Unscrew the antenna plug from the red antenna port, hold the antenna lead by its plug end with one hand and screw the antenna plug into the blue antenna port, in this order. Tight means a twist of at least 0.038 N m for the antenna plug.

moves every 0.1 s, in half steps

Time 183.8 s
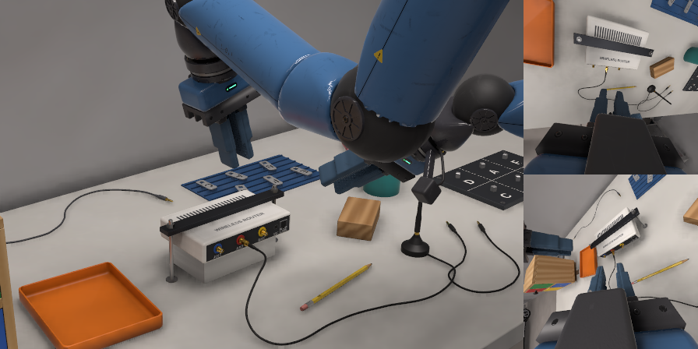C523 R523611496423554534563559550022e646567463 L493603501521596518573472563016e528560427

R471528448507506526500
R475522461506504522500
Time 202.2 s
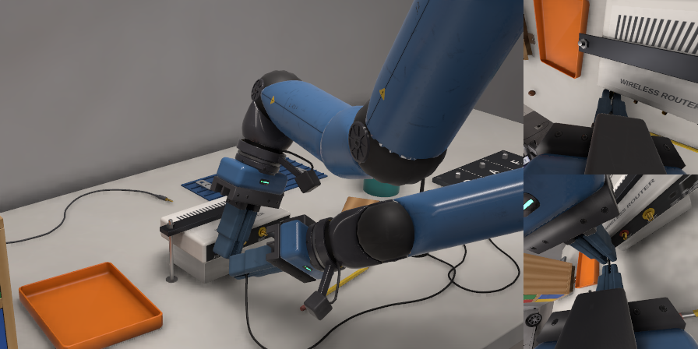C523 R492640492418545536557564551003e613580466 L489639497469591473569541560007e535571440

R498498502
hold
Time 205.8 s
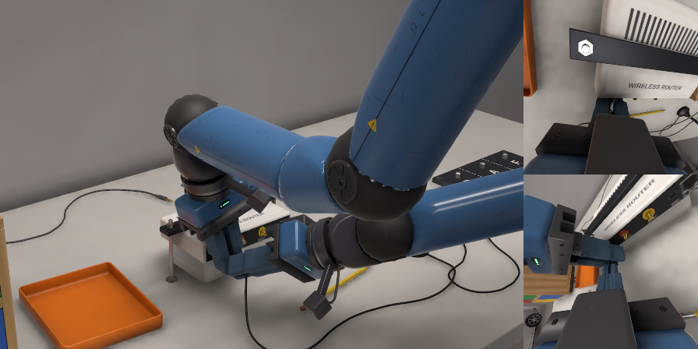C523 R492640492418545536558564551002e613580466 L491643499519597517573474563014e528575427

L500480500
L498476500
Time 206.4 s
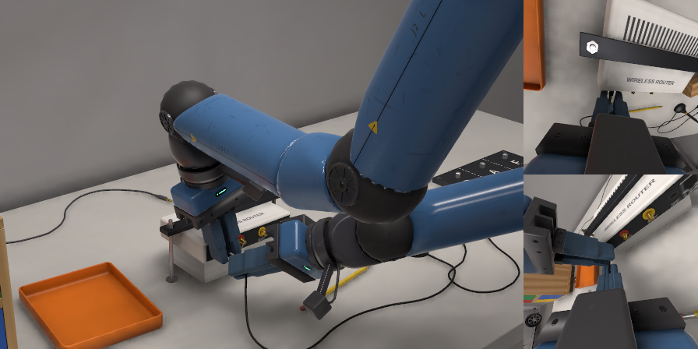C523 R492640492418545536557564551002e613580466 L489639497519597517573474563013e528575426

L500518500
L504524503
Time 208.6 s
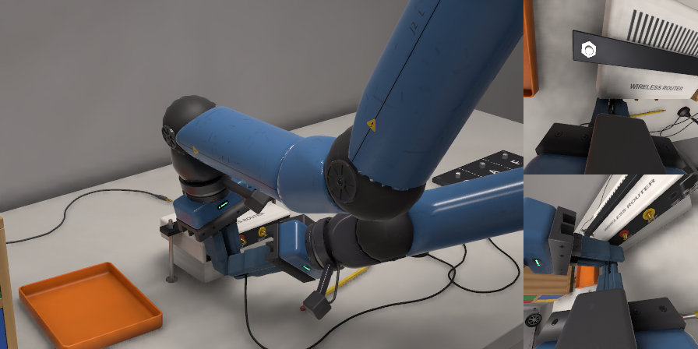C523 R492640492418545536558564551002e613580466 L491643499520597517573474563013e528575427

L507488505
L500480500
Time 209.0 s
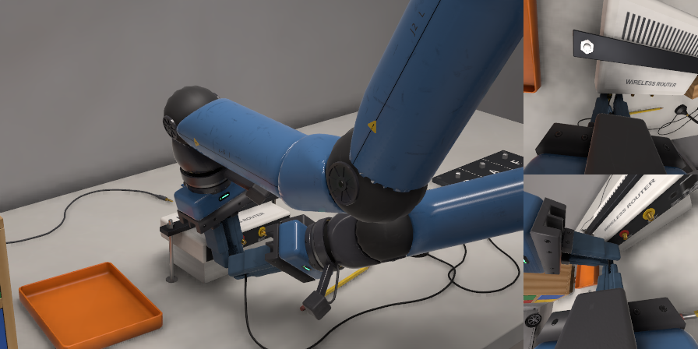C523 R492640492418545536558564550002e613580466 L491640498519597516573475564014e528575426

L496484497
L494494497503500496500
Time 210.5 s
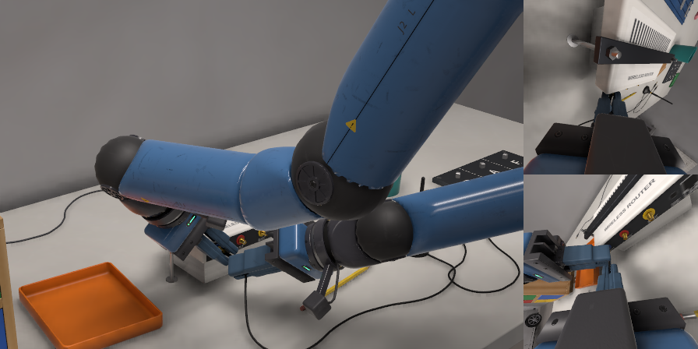C523 R492640492418545536558564550002e613580466 L490639498550574544556433549008e520573423

L502502500482500521500
L502502500479500526500
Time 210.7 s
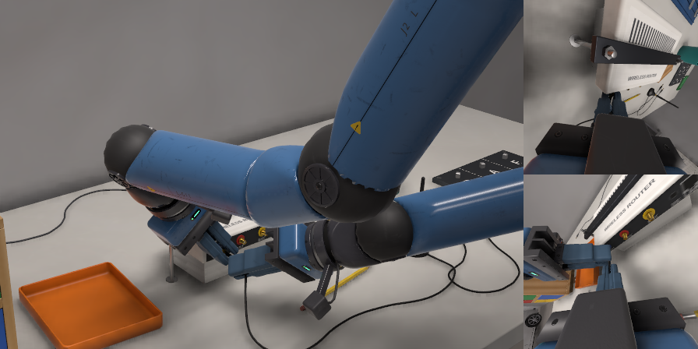C523 R492640492418545536558564550002e613580466 L490639498544581538561441553008e522574423

L502502498479500526500
L500500498479500524500
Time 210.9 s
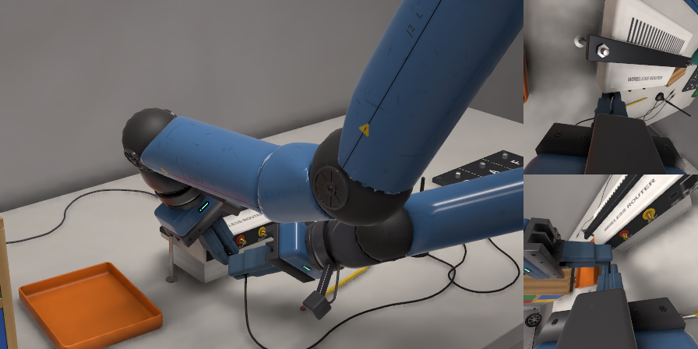C523 R492640492418545536558564551002e613580466 L490639498535588531566453558008e525575424

L500500498479500523500
L500500498487500514500
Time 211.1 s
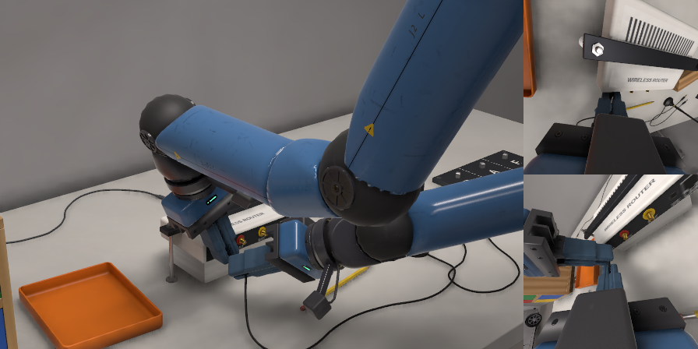C523 R492640492418545536558564551002e613580466 L490639498527593524570464561008e527575425

L502500500495500503497
hold
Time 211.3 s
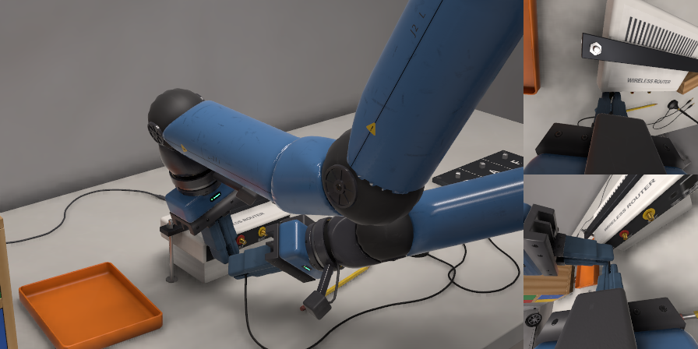C523 R492640492418545536557564551002e613580466 L490639498525594522571466562007e527575425

hold
hold
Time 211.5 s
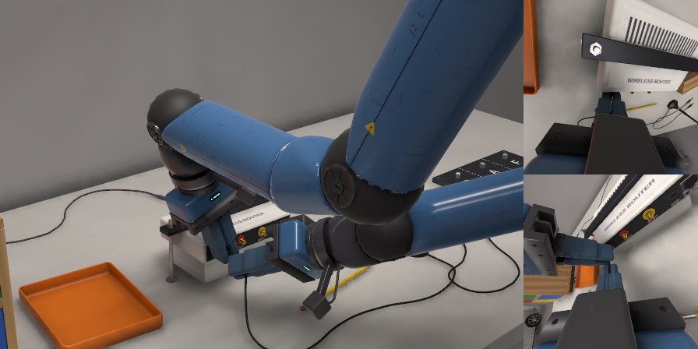C523 R492640492418545536558564550002e613580466 L490639498526594522571466562007e527575425

hold
hold
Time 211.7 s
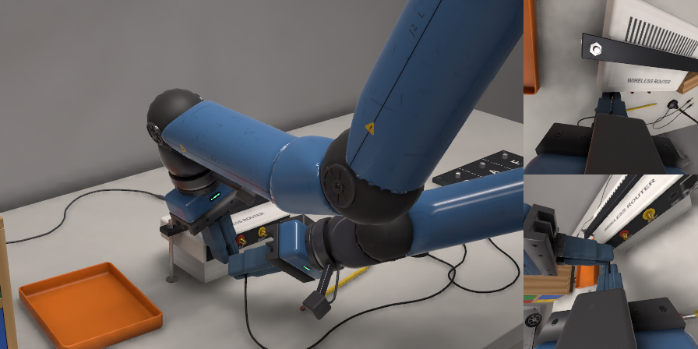C523 R492640492418545536558564550002e613580466 L490639498526594522571466562007e527575425

L500500498492502511500
L500500498482502521500
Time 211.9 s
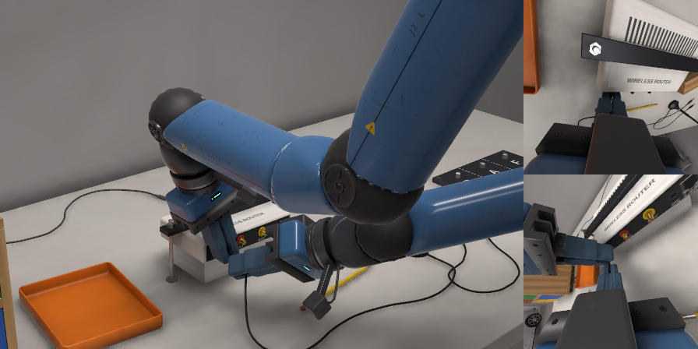C523 R492640492418545536558564550002e613580466 L490639498523595520572470563007e528575425

L500500498477500524500
L500500498477500524500
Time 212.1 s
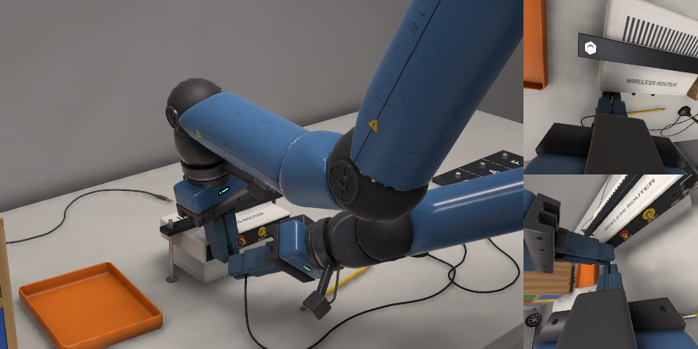C523 R492640492418545536558564551002e613580466 L489639498514598511574482565007e529575427

L500500498479500526500
L500500498481500525500
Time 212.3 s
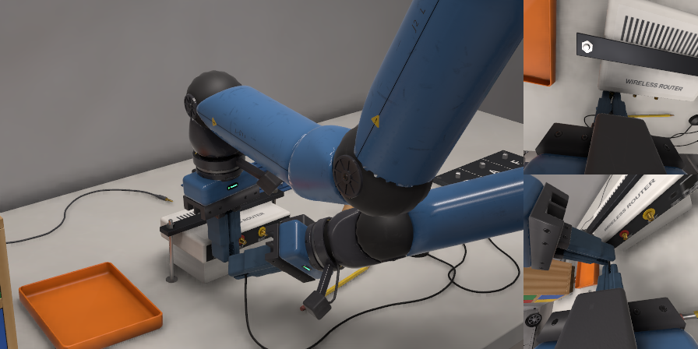C523 R492640492418545536558564551002e613580466 L489639498503600503575495566007e531575429

L500500498487500514500
hold
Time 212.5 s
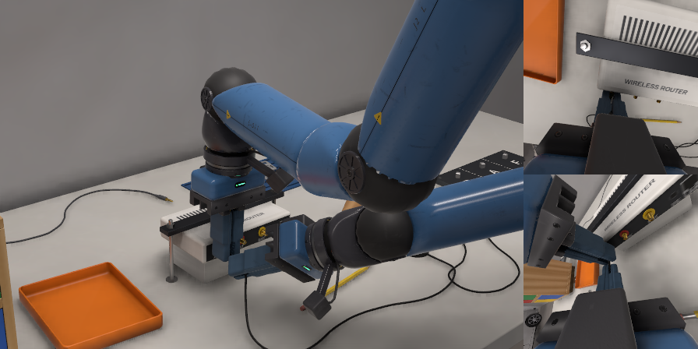C523 R492640492418545536558564551002e613580466 L489639498497600498575504566007e532575430

hold
L500500498490500510500
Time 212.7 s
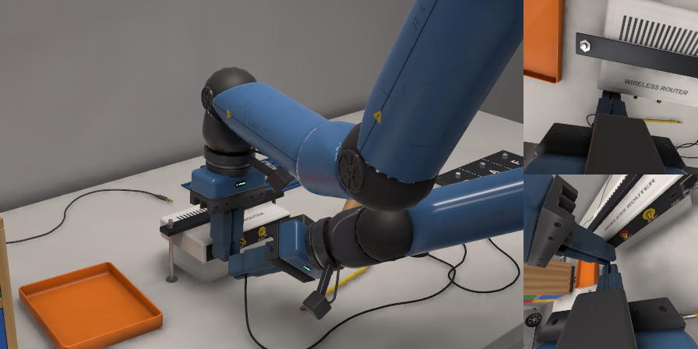C523 R492640492418545536558564551002e613580466 L489639498497600498575504566007e531575430

L500500498482500521500
L500500498477500526500
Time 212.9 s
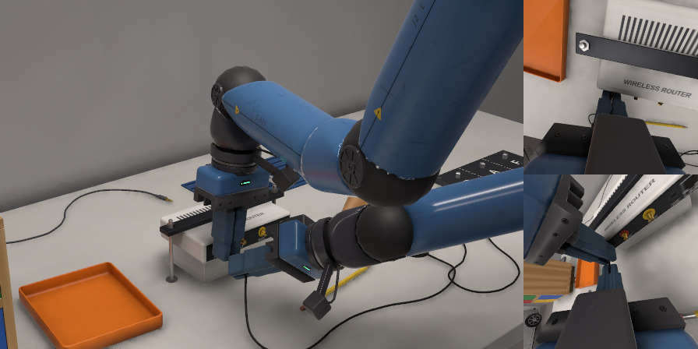C523 R492640492418545536558564551002e613580466 L489639498490599491575514565008e532574432

L500500498477500526504
L500498498479500524500
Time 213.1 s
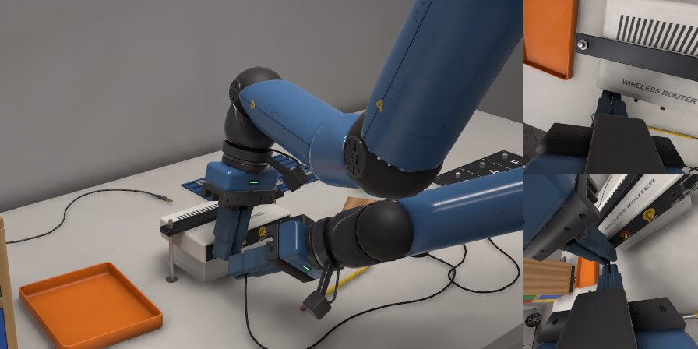C523 R492640492418545536557564551002e613580466 L489639498480596482573527563008e534573436

L500498498479500523500
L500498498487500516500
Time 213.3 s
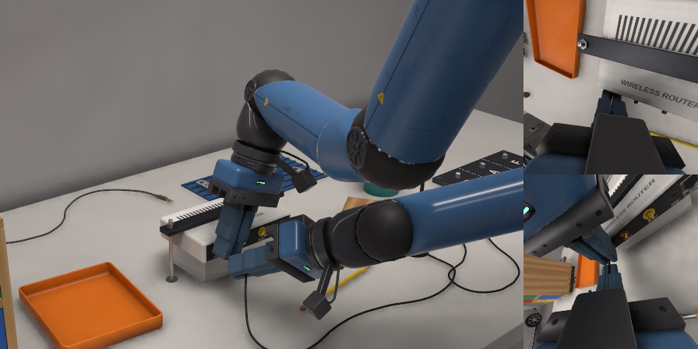C523 R492640492418545536558564551002e613580466 L489639497471593475570538561008e535571439

hold
hold
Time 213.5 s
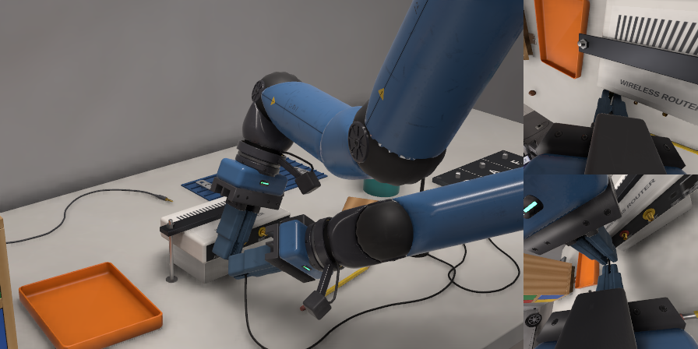C523 R492640492418545536558564551002e613580466 L489639497469591473569541560008e535571439

hold
hold
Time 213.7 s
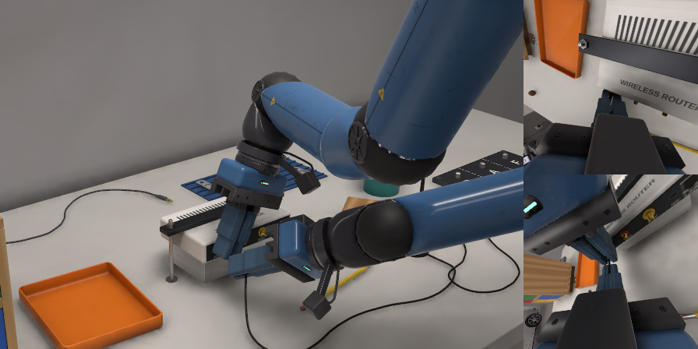C523 R492640492418545536558564550002e613580466 L489639497469591474569541560008e535571439

R500498500500500500512 L502498500498500500510
L502498500498500500507
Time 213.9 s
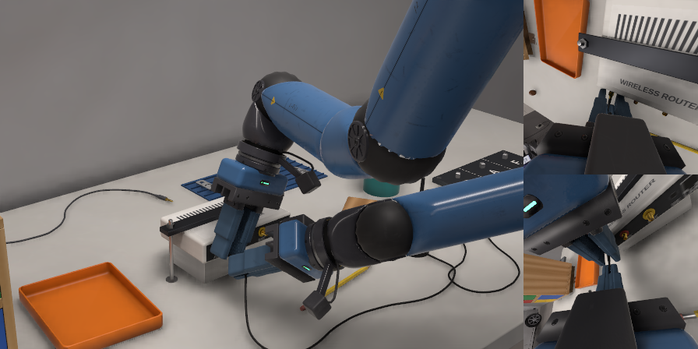C523 R492640492418545536558564550002e613580466 L489639497469591473569541560018e535571440

L500498500500500500500
hold
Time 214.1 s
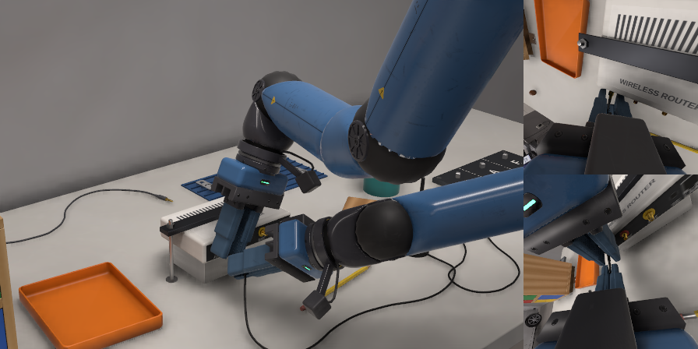C523 R492640492418545536558564550012e613580466 L489639497469591473569541560018e535571440

hold
hold
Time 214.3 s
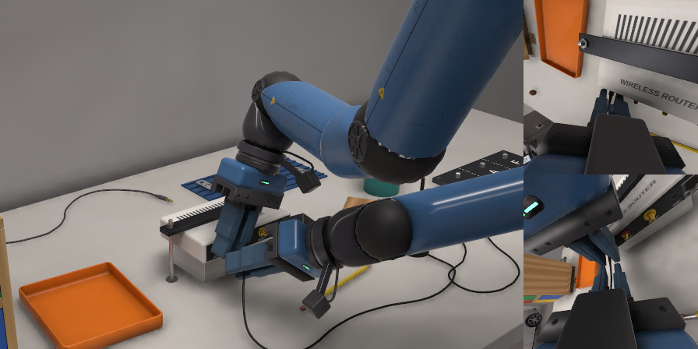C523 R492640492418545536558564550014e613580466 L489639497469591473569541560015e535571440

R509498498 L504494503
R520490492 L507482505
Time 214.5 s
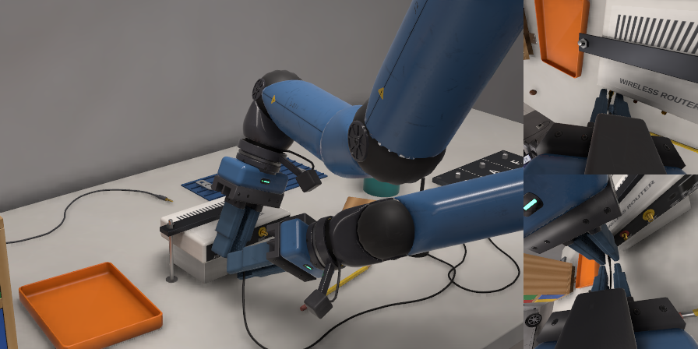C523 R493640491418545536558564550014e613580466 L490638498469591473569541560015e535571440

R536480484 L511464508505500495500
R551472477 L511450508513500484500
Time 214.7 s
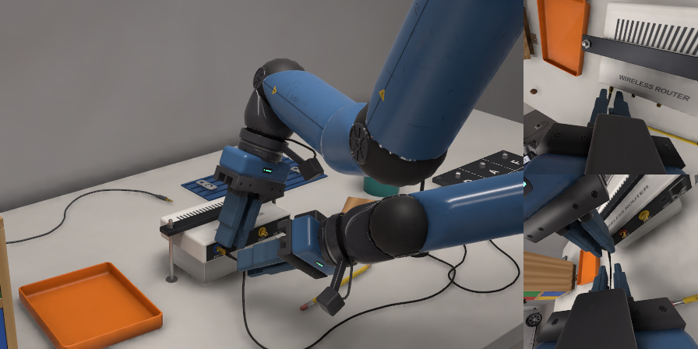C523 R498637489418545536558564550014e618581466 L491633499472593476570537561015e535571439

R560468475500500500533 L509444506519500477532
R562466473 L504444503521500476500
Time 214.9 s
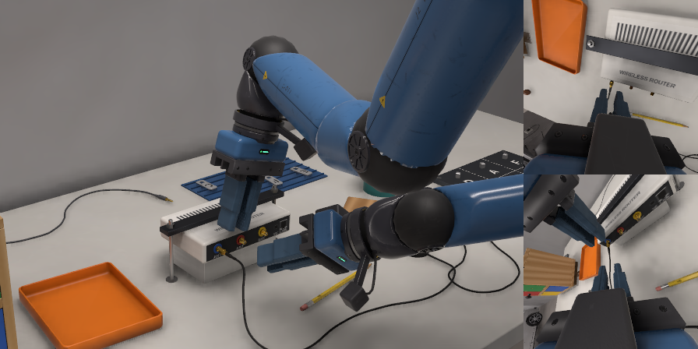C523 R505633487418546536558564550015e627582465 L492627499481597483573525563015e535573437

R554460476 L498450498521500476500
R542454482 L493458495521500476500
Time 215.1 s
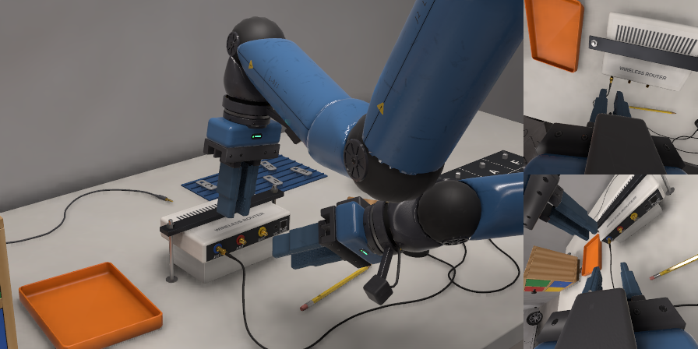C523 R510629484418545536558564550043e634583465 L491622499490599491575513565024e533573434

R527462489 L491472494516500483500
R511482496 L494490497508500491500
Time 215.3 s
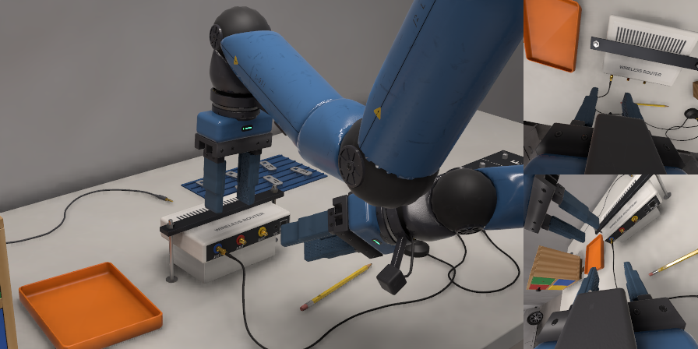C523 R513625483418545536558564550047e639583465 L490619498495600497576506565047e532574432

hold
L500500500
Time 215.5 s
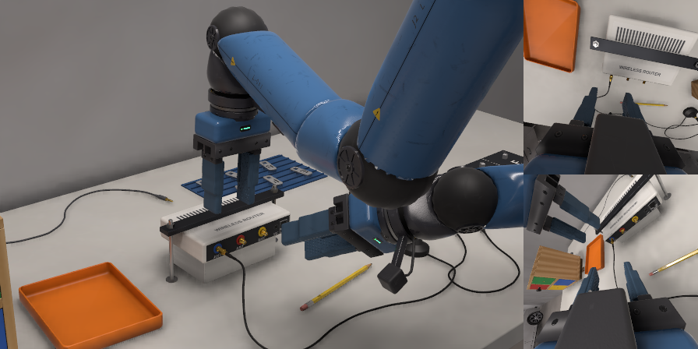C523 R513625483418545536558564550047e639583465 L490620498496600497576505565047e532574432

hold
hold
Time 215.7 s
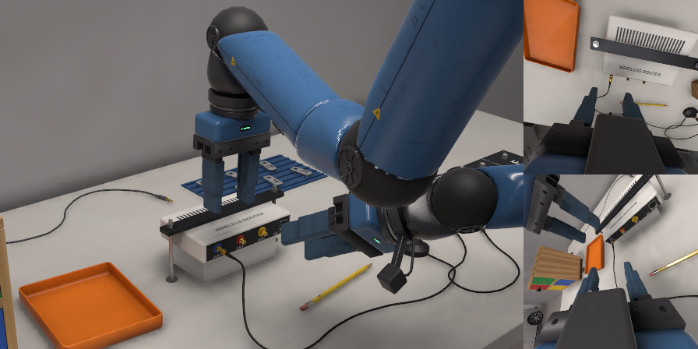C523 R513625483418545536558564550047e639583465 L490619498496600497576505565047e532574432

hold
hold
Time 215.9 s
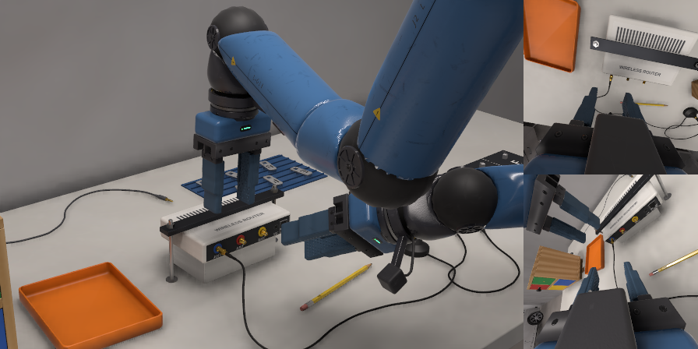C523 R513625483418545536558564550047e639583465 L490619498496600497576505565047e532574432

hold
hold
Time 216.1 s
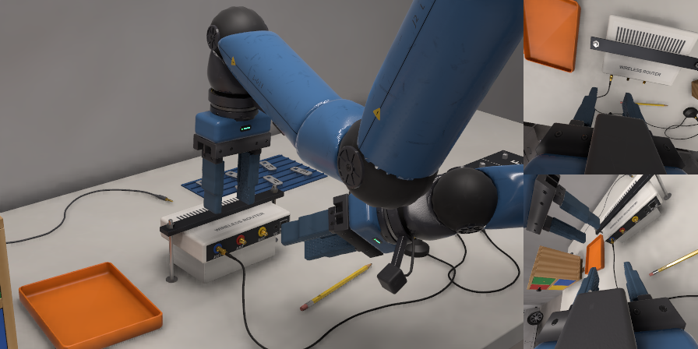C523 R513625483418545536558564550047e639583465 L490619498496600497576505565047e532574432

hold
hold
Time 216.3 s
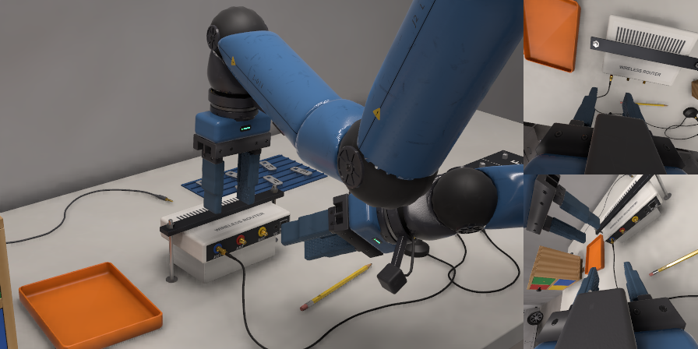C523 R513625483418545536558564550047e639583465 L490619498496600497576505565047e532574432

done
